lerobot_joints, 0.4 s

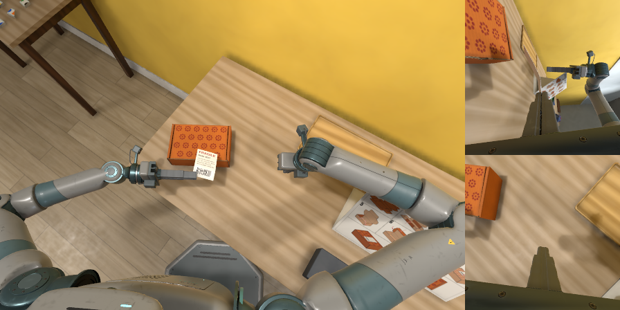R joints 86 67 -95 131 78 -73 64, 485 -296 162, 17 14 -98, 5 -99 -13, 0. L joints 41 55 -72 123 131 -21 11, 439 25 177, 7 -98 -16, 1 -16 99, 0. Torso joints 752. Base. Camera 182 -162 1042, 37 6 -93, 7 -100 -4
{"right_j1.pos": 86.3, "right_j2.pos": 66.9, "right_j3.pos": -95.1, "right_j4.pos": 131.4, "right_j5.pos": 77.5, "right_j6.pos": -73.3, "right_j7.pos": 63.7, "right_grip.pos": 0, "left_j1.pos": 40.6, "left_j2.pos": 54.8, "left_j3.pos": -71.6, "left_j4.pos": 123.3, "left_j5.pos": 130.6, "left_j6.pos": -21.0, "left_j7.pos": 11.3, "left_grip.pos": 0, "t1.pos": 751.8, "forward.pos": 0.0, "left.pos": 0.0, "turn_left.pos": 0.0}

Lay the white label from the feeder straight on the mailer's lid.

{"right_j1.pos": 86.4, "right_j2.pos": 66.9, "right_j3.pos": -95.0, "right_j4.pos": 131.4, "right_j5.pos": 77.6, "right_j6.pos": -73.4, "right_j7.pos": 63.8, "right_grip.pos": 0, "left_j1.pos": 35.2, "left_j2.pos": 59.7, "left_j3.pos": -57.7, "left_j4.pos": 112.4, "left_j5.pos": 143.5, "left_j6.pos": -32.7, "left_j7.pos": 1.9, "left_grip.pos": 4, "t1.pos": 751.0, "forward.pos": 0.0, "left.pos": 0.2, "turn_left.pos": 0.0}
